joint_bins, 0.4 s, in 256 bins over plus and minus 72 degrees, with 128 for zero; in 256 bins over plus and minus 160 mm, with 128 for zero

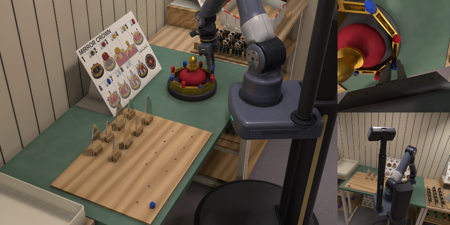R joints 61 40 107 -7 41 -25, 209 -305 92, -14 8 -99, -50 -87 0, 17. Torso joints 578. Base. Camera 455 1448 1119, -3 -81 -59, -100 4 -1

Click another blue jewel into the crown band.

128 132 128 127 124 129 0 128 128 128 128
